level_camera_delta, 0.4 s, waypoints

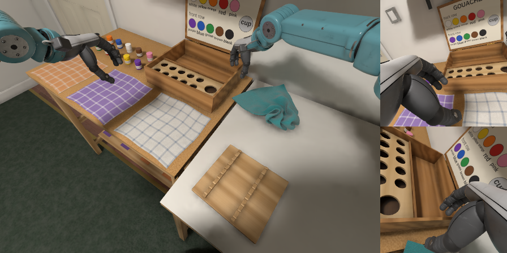R 171 383 567, -1 100 3, -26 -3 97, 57, tips 15 11 124, 21 83 125, 4 83 125. L -211 298 437, 43 89 12, -9 17 -98, 53, tips 15 -13 124, 21 -81 125, 4 -81 125. Base. Head 0 52. Camera 520, 0 78 62, 100 0 0

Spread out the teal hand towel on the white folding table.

R503502495500508500498t500501500i500499500m500498500 L500500500500500500499t500500500i500499500m500500500 B500500500
